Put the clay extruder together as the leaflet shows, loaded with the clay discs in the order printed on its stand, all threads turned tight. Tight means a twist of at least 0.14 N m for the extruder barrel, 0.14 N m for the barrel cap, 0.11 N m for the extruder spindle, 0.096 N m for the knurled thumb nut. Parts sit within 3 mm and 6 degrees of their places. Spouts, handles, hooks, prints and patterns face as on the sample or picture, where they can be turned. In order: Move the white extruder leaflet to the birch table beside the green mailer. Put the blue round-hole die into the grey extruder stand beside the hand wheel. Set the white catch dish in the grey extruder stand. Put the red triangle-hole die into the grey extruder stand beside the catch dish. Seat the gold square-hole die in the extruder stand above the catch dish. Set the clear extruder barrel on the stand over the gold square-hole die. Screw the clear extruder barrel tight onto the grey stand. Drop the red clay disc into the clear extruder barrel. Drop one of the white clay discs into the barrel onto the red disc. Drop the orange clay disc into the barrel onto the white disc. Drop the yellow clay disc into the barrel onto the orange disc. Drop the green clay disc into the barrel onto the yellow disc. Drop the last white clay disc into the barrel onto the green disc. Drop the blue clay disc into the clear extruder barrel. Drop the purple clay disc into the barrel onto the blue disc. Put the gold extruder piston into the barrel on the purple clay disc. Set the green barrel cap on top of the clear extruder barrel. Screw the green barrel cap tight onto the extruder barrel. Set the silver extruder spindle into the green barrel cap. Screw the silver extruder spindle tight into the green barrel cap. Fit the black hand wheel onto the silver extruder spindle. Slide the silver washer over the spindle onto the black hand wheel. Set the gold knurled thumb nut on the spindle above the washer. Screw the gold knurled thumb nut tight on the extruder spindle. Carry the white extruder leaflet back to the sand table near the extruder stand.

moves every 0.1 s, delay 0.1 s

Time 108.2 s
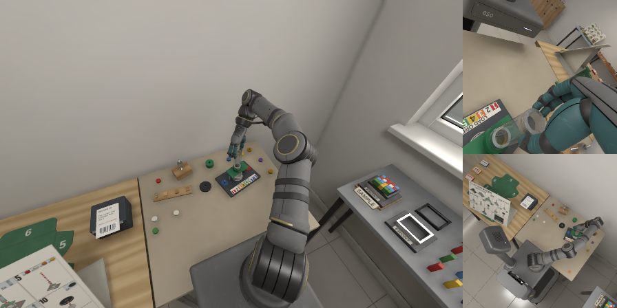C548 R505643383500600496441497419033t512516604i518561605m504562605e540589334

Rt500504500i500495500m500495500
R500500499500503500500t500499500i500495500m500495500
R500500500500511500500i500500499m500495500
R500500500500523500500i500501500m500495500
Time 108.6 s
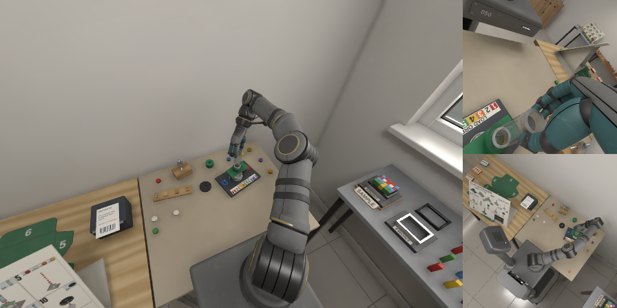C548 R505643383500600496439497421028t512517605i518558606m504557605e540589333

R501500501500540500500t501506499i500495499m500499499
R501499501500555500500t501513498i499490498m500497498e538471467
R501499500500565501500t502519495i499486496m500495497
R501499500500569501500t502519495m500493497
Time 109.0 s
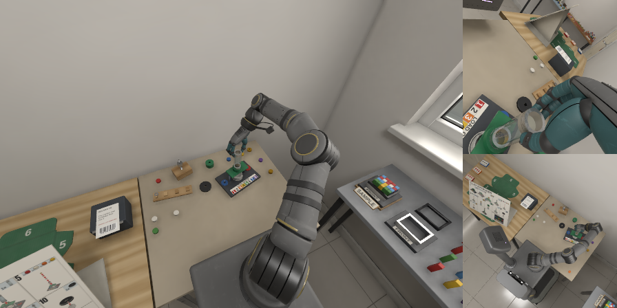C548 R505643383499600497410498457025t512519604i518557605m504556605e548582328

R500499500500570501500t503519495i500486496
R500499500499571501500
R500499500500571501500i499487496m500494498
R501500499500569500500
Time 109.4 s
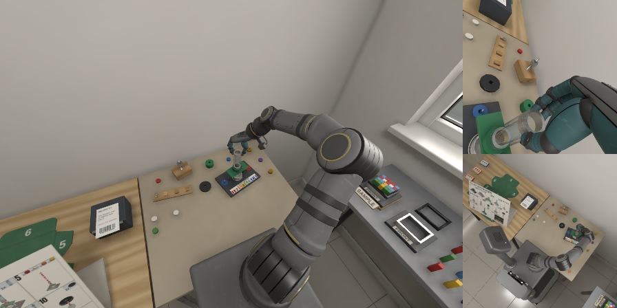C548 R505643384496600499407497537024t511519604i519556605m503555605e554567311

R501500499500560500500
R501500499500549500500
R501500499500542500500
R500500499500537500500
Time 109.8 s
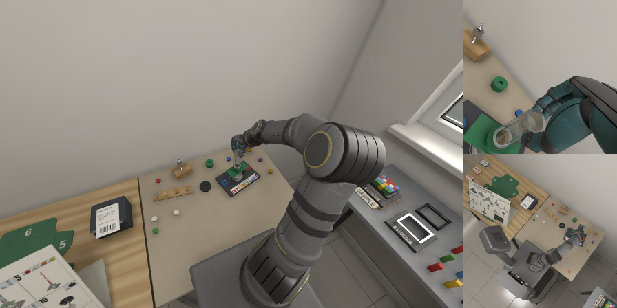C548 R506644384496600501451497587024t511519604i518556605m503555605e541554300

R500500499500531500500
R500500499501526500500
R500500499501522500500e468497492
R499500499500521500500
